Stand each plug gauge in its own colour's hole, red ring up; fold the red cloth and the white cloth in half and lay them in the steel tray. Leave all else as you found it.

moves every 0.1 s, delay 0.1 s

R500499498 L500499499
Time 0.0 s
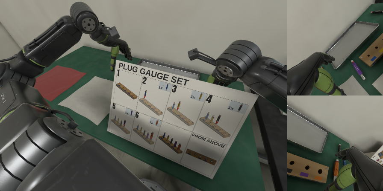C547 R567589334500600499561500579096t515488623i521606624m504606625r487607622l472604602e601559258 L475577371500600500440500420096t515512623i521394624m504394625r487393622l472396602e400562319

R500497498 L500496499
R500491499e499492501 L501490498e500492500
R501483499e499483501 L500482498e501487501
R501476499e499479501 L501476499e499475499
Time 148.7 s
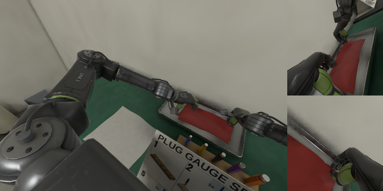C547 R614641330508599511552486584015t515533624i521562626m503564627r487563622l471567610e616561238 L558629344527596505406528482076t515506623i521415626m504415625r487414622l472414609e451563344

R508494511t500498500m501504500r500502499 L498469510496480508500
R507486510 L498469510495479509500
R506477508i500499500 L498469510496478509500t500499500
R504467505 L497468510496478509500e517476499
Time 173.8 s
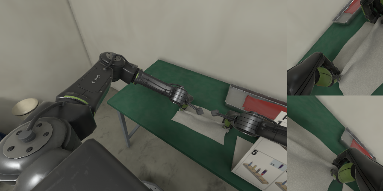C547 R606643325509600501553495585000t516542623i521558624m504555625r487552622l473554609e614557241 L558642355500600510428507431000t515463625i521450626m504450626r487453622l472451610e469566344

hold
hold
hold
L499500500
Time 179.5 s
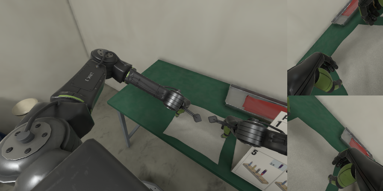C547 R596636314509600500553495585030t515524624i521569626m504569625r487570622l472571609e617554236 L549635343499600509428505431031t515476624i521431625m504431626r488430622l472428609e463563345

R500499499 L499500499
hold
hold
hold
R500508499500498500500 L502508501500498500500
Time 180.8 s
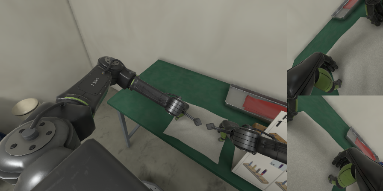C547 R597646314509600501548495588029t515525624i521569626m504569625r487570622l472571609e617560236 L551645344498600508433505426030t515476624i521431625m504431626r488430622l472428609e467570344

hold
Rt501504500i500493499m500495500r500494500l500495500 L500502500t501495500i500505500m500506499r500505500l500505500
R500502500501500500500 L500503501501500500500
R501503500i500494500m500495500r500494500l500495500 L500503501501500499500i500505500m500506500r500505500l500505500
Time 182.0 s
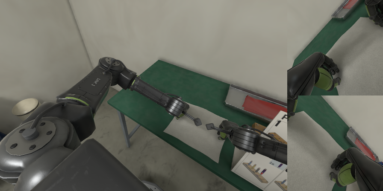C547 R598647315509600501548494588003t515537622i521553623m504557624r487555622l472557609e617560237 L552646345498600509433505426005t515464623i521445623m504443624r488445622l472443609e468571345

Rt501507498i500497499 Lt501495499i500501500m500501500r500501500l500501500
Rt501503500i500499500r500498500l500498500 Lt500500501i500499501r500502500l500502500
Rt501501500r500498500l500498500 Lt500501501m500500501
R499500499t501499501i500500501m500500501r500497500l500498500 Lt500502501i500499501r500502500l500502500
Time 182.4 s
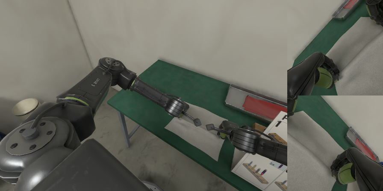C547 R597647315509600502547494588000t515542621i521552623m504554623r487553622l472555609e617560236 L552646345499600509433506426000t516458622i520447623m504445624r488446622l472444609e467571344

Rt501498501l500498500 Lt500502501
R499496499t500494502i500505502m500505502r500504500l499504501 L499496499t500507502i501494502m500496501r499496500l499497501
R499491499t500484503i501517503m500515502r500516501l498514501 L499491499t500517503i501483503m500485502r499484501l499485502
R500488500t500476502i500521501m500519500r500526500l500524500 L499489500t500524502i500478501m500483501r500474500l500476501e501492501
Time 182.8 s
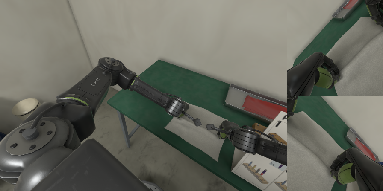C547 R597646314509600502547494588003t515538623i521555625m504557625r487554622l471556610e617560236 L551645345499600509433506426005t515462623i521443625m504442625r487445622l471443610e467571344

R500490499499500500500t500478501i500522500m500520500r501520499 L500491501t500521501i500480500m500482500r501480499l501480500
R499493499l501512499 L500494501499500501500m500488499r501487499
R499495499499500501500r500507499l501508499 L500495501l501494499
R499496499 L501495501m500497500l501496499
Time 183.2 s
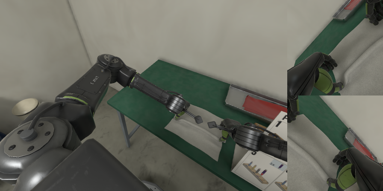C547 R597643314509600501547495588050t515514624i521579626m504579626r488577621l471578610e617558235 L551642345498600508433505426049t515485625i521421626m504422625r488421622l472421610e466568344

R500496500499500500500 L501496501499500501500
R500496500499500500500 L501496501
R500496499499500501500 L501496502499500501500
R500497499 L500497501
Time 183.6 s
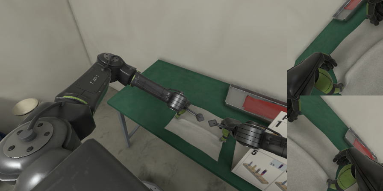C547 R597642315508600500547497588052t515513624i521580626m504580626r487581621l472583609e617556235 L552641346497600507433503426052t515487625i521420626m504420625r488420622l473417609e467567344

R500498499499500500500 L500497500
R499498499
hold
hold
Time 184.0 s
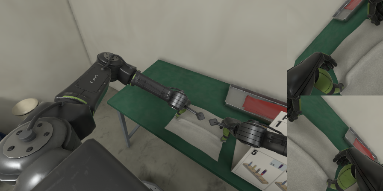C547 R597641314507600498548498588052t515513624i521580626m504580626r487581621l472583609e617556235 L552640347496600507433502426052t515487625i521420626m504420625r488420622l473417609e467566344

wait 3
L500498499
hold
R500499499
L499499499
hold
Rt500498500i500503500m500503500r500503500l500503500 Lt500503500i500497500m500497500r500497500l500497500
R499499498 L498499498t500506500i500494500m500494500r500494500
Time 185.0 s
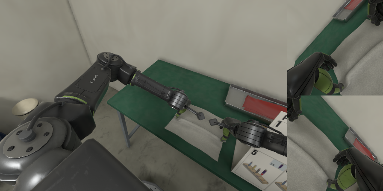C547 R597641314507600498547498588052t515513624i521580626m504580626r487581621l472583609e617556236 L552640347496600507433502426052t515487625i521420626m504420625r488420622l473417609e467566344

R498500497t500498500 L497500496499500501500r500494500
R497500496499500501500 L497500495l501499500
R497500496m500501500 L498500495l500499500
L498499496l500499500
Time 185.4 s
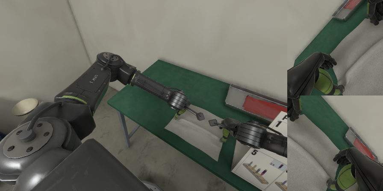C547 R597641314507600498548499588057t515511624i521583626m504583626r487584621l472586609e617556235 L551640345495600506433501426063t515492625i521414626m504414625r488413622l473414609e467566344

Ll500498500
R499499499 Ll500498500
hold
L500500499
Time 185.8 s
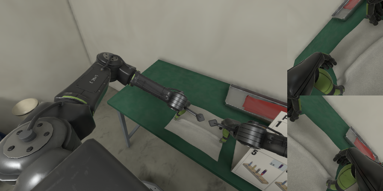C547 R596641313506600497548499588057t515511624i521583626m504583625r487584621l472586609e617556235 L551640345495600506433501426063t515492625i521414626m504414625r488413622l473411609e467566344

R500502499 L500503499
R500506499 L500506500
R500508500 L500508500
R500509500 L500508499499500500500
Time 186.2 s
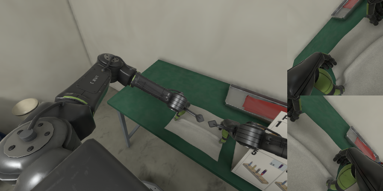C547 R596643313506600497548499588057t515511624i521583626m504583625r487584621l472586609e617557235 L551642345495600506433501426063t515492625i521414626m504414625r488413622l473411609e467567344

R500509500e498504504 L500508500
R500508500499501500500 L500508500e505502499
R499504500 L499505499e505500499
R499503499500500500500i500502500 L499503499500500501500i500499500e503502499
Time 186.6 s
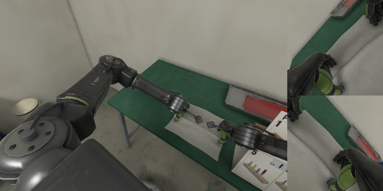C547 R597646314506600497548500588058t514510624i521582625m504583625r487584621l472586609e616558237 L552645345496600505433501426063t515493625i521415625m504414625r488413622l473411609e468569344

Le502504499
R500503499
Rt501504500i500497500m500496500r500496500l500496500 Lt500498500i500503500m500504500r500503500l500502500
R500503498t501513500i500488500m500488500r500488500l500488500 L498503499t500489500i500512500m500512500r500512500l500511500
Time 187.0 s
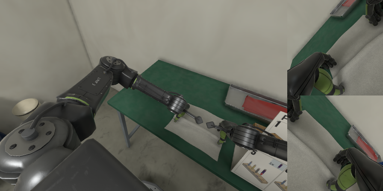C547 R597647314506600497548499588058t514510624i521582625m504583626r487584621l472586609e616559238 L552646346495600506433501426063t515493625i521415625m504414625r488413622l473411609e468570344

R499503497m500488500r500488500l500488500 Lm500512500l500511500
Rt501502500i500494500m500497500r500495500l500496500 L497503498i500504500m500512500r500512500l500510499
R499504497t502510499i500495499m500499499r500497500l501498500 L496504497t500490500i500497500m500505500r500505500l500503500
R499504496t502519497i500491498m500497499r500497500l500498500 L496504496t500489500m500504500r500505500l500504500
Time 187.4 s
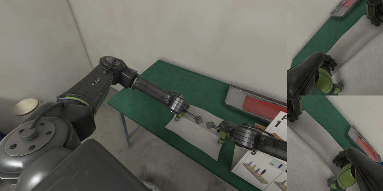C547 R596647314506600497548499588046t514514624i521577626m504574626r487573621l472575609e616559237 L552646345496600505433501426048t515486625i521418626m504428625r488427622l473424609e468570344

R498504496t503523496i500488498m500495499 Lt501495499i500506499m500501499r500502500
R499504497t503521496i500489498m500495499r500497500l500497500 L497504498t502488498i500513499m500504499r500502500l500504500
R500503498t503517496i500491499m500495499r500496500l500495500 Lt502481495i500518498m500507498r500502500l500503500
Ri500492499m500494499r500495500l500494500 L497503498m500506499r500502500
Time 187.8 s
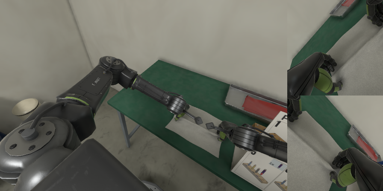C547 R596647314506600498548499588018t516535621i521568624m504568624r487569621l472571609e617559237 L551646345495600505433501426038t515478624i521419625m504432625r488430622l473428609e468570344

R498502495t500502500r500495500l500495500 L496503496t501487497i500515498m500506499r500504500l500504500
Rt499497502i500496500m500497501r500496500l500496500 L495503495t501493499i500513499m500505500r500505500l500505500
Rt499494503i500497500m500499501r500496500l501497500 L495503495t500497500m500504500r500505500l500505500
R498503496t499494502r500497500l500497500 Lt500501501m500503500r500505500l500505500
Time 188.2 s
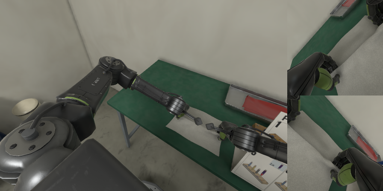C547 R596647313507600498548499588011t516539621i521566624m504563624r487564621l472566609e616559236 L551646344496600506433501426013t516461620i521429624m504439624r488434622l472432609e467570344

Rt499488503i500502501m500506501r500503500l500502500 Lt499505502i500506500m500502501r500505500l500505500
Ri500504501r500509500l500508500 Lt499507502i500505500
Rt500491502r500508500 Lt499506502i500504500r500503500l500503500
Rt500491501i500504500m500502500 Lm500501500r500503500l500502500
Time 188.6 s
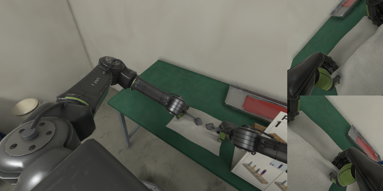C547 R596647313507600498548499588022t515530623i521567625m504568625r487567621l472569609e617559237 L551646344496600506433502426015t516466622i521431625m504442625r488440622l472438609e467570344

Rt500491501i500504500 Lt500503501l500502500
R500499500500500500500t500490502 L500499500500500500500
Rt500489502i500504501
Rt500491501i500501501 Ll500501500
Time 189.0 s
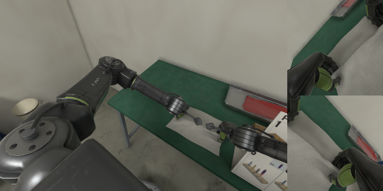C547 R596647313507600498548499588030t515525624i521571625m504569625r487570621l472571609e617559237 L551646344496600506433502426016t515469623i521433625m504443624r488443622l472441609e467570344

Ri500499500
Ri500498500 Lm500501500
hold
R499500498t500497501 Lr500501500
Rt500498501
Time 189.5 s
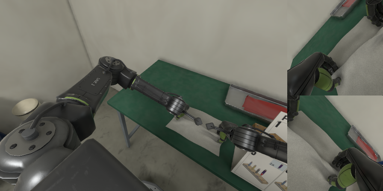C547 R596647313507600498548499588033t515521625i521570626m504569625r487570621l472571609e617559236 L551646344496600506433502426016t515470624i521434625m504444624r488443622l472442609e467570344

R499501499t500499501 L499500499t500496499i500503499m500501500
R500504499 L500502498t501489497i500507498m500503499
R499505498 L500502498t501483495i500510498m500505499
R499505497t501500500 Li500509498l500501500
R499505496t501500500 Li500507498m500504498r500501500
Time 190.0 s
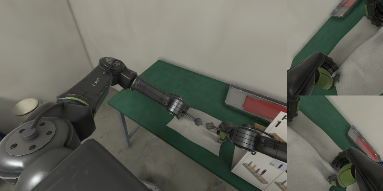C547 R596647313507600498548499588032t514522625i521570626m504569625r487570621l472571609e617559237 L551646344496600506433502426001t517459621i521439624m504445625r488444622l472442609e468570344

R499505496t502500500 Lt500494498i500506498m500505498r500503500l500503500
R498505496 Lt500497499i500505499m500504499
L499501499t499499500i500503500
Rt502499500i500498499 Lt499501501i500502500r500501500l500501500
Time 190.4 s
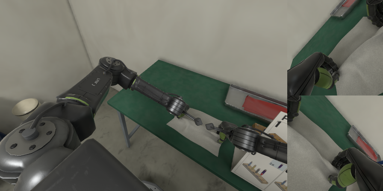C547 R595647313507600498548499588031t514524624i521571626m504569625r487570621l472571609e617559237 L551646344496600506433502426000t517457621i521441624m504446625r488446622l472444609e468570344

Lt499502501i500501500m500503499r500501500l500502500
Ri500497499 Lt499504502m500502500r500502500
Rt503498501 Lt499504502i500500501
Lt499505502
R499504498
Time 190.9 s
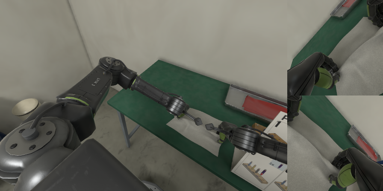C547 R595647312507600498548499588029t514525624i521569625m504569625r487570621l472571609e617559237 L551646344496600506433502426001t516460622i521441624m503447625r488448622l472446609e468570344

Lm501502499r500501500l501501500
Ri500501501 Lt499502501
Rt504497501
R499504498t504496501 Lt499502501l500501500
R499503498501500500500 Lm500502500r500501500
hold
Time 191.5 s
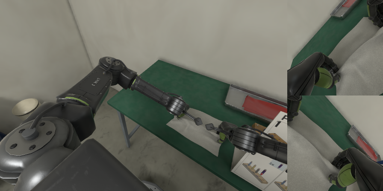C547 R595647312507600498548499588028t514525624i521568625m504569625r487570621l472571609e617559237 L551646344496600506433502426002t516462624i521441625m504448625r488450622l473448609e468570344

hold
Ll500501500
Rt504495501i500502500
R499504498501500499500
hold
R498504498
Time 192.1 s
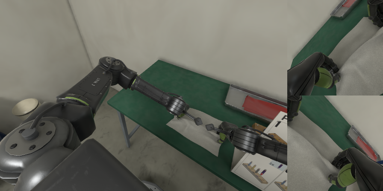C547 R595647312507600498548498588029t515525624i521569626m504569625r487570621l472571609e617560236 L551646344496600506433502426002t516462624i521442625m504448626r488450622l472449609e467570344

Ri500499500
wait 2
R498503498 Lt499500500i500501500m500502499
Rt504495501 L498502498500500500500t500496498i500503499m500504498
R498502498 Lt500492497i500505498m500505498
Lt500491497
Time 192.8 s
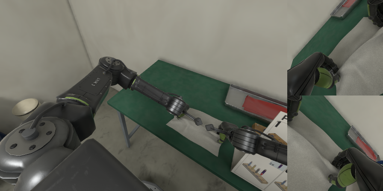C547 R595647312507600499548498588030t515525624i521569626m504569625r487570621l472571609e617560236 L551646344497600506433502426001t516462623i521442625m504449625r488450622l472449609e467570344

hold
Rt503494501 Li500505499
hold
hold
R498503498 Lr500501500
hold
hold
hold
hold
hold
Rt503493501
hold
hold
hold
R498503498
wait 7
Rt502493501
hold
Rt502489501i500503500m500504500r500504500l500504500
R498502498t502488501
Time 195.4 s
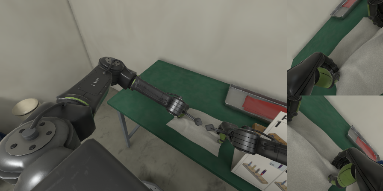C547 R595647312507600499548497588030t515524624i521570626m504569625r487570621l472572609e617560236 L551646344497600506433502426000t516460623i521442625m504449626r488451622l472449609e467570344

R499501499499500501500i500503500
Rt502488501
hold
hold
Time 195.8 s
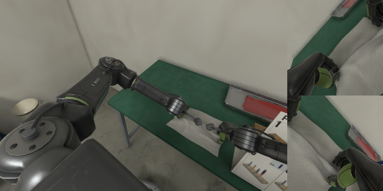C547 R595647312507600498548499588039t516519625i521573626m504573625r487574621l472575609e617559236 L551646344497600506433502426000t516460623i521442625m504449626r488451622l472449609e467570344

Rt501493500
Rt500501500i500494500m500495500r500496500l500496500
R498503498t499512500i500487500m500488500r500488500l500488500
R498505498m500488500
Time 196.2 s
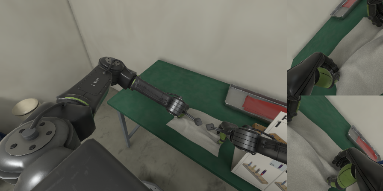C547 R595647312506600498548499588037t516518625i521570626m504570625r487571621l472573609e617559236 L551646344497600506433502426000t516460623i521442625m504449626r488451622l472449609e467570344

R499505498t500514500m500495500r500495500l500495500
R500505498t501508498i500496499m500499499r500492500l500493500
R501505498t502516496i499492498m500497499r500492500l500492500
R501505498t503523493i499489496m500493498r500492500l501492500
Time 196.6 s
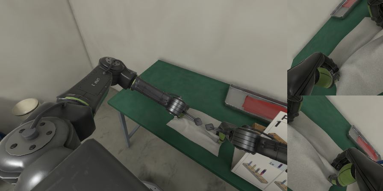C547 R595647312506600497548499588022t514524625i521559625m504562625r487560622l472561610e617560237 L551646344497600506433503426000t516460623i521442625m504449626r488451622l472449609e468570344

R500504497t503525493i499489497
Ri500494498
Rt502512496r500499500 L499502499
Rt502509497i500497499m500498500r500498500l500499500
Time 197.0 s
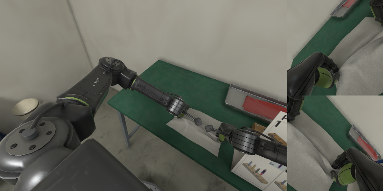C547 R594647311506600498548499588001t515537622i521551623m504556623r487554622l473555610e617560236 L551646344497600506433502426000t516460623i521443625m504449626r488451622l472449609e468570344

Rt502506499i500498500m500499501l500498500
Rt501503500i500499501r500498500
Rt501502501i500500501r500498500l500498500
R500502499t501505499i500498500m500499500r500497500l500498500
Rt501507499m500498500l500498500
Ri500497499l500498500
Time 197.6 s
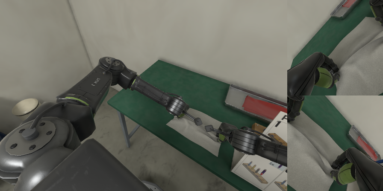C547 R594647311506600498548499588001t514537623i521551624m504555625r487550622l473552610e617560236 L551646344497600506433502426000t516460623i521443625m504449626r488451622l472449609e468570344

Rt501507498i500497499m500498499r500499500
Rt501508498i500496499m500497499r500498500l500498500
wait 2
Ri499495498
Rm500497499
R500502499 L499501499t500494498
R500500499i500495499r500499500 L499499499
R500496499 L499495499t500495498
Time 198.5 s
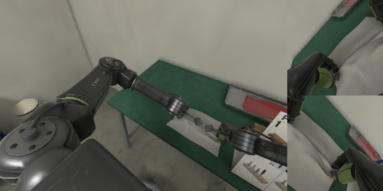C547 R594647311506600498548499588000t514537624i520551625m504553625r487548622l472550610e617560236 L551646344496600506433502426000t516460623i521443625m504449626r488451622l472449609e467570344

R500490498e501492499 L499489499t500495499i500504499
R500485498l500499500e502490499 L499485498
R499483498e501490499 L499484498e501495500
R499484498e500490499 L500484499r500501500l500501500e500491501
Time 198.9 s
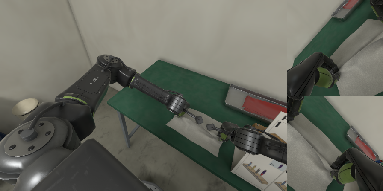C547 R594643310507600498548499588000t514537624i521551626m504553625r487547622l472549610e617558234 L551642343496600506433502426000t516460623i521443625m504449626r488451622l472449609e466568344

R499485499 L500485499
R499487499 L500486499m500505498
R499489499 L499490500
R499493499 L499494500
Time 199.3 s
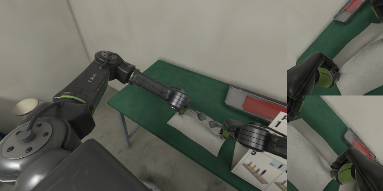C547 R594638310506600498548498588000t514537624i521551626m504553625r487547622l472549610e618553233 L551636343496600506433502426000t516460623i521443625m504449626r488452622l472450609e466565345

Ll500501500
Li499504499
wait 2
Lt500494498m501505498r500501500
hold
R500500500 L501500500
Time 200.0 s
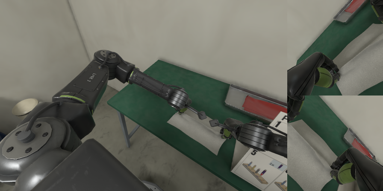C547 R594636310506600498548499588000t514537624i521551626m504553625r487547622l472549610e618552233 L551635344496600506433502426000t516460623i520444625m503450626r488453622l472451609e465564345

R503504504 L504503505
R505507507 L507507510
R506509508 L509509512
R505509507501500499500 L508509510
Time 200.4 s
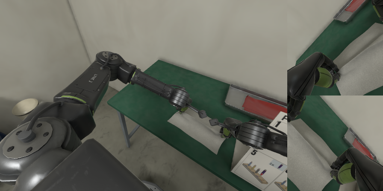C547 R595639313506600498548499588000t514537624i521551626m504553625r487547622l472549610e618554234 L553637347496600506433502426000t516460623i520444625m504450626r488453622l472451609e467565345

R504509506 L507509509
R504509505 L506509508
R504510505 L505510507
R503509504 L504509506e506502499
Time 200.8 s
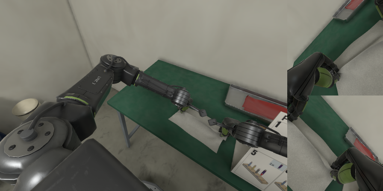C547 R597643315507600499548498588000t514537624i521551626m504553625r487547622l472549610e617557236 L556641351496600506433502426000t516460623i520444625m504450626r488453622l472451609e469568344

Re497500506 L502505503
R500500499
hold
hold
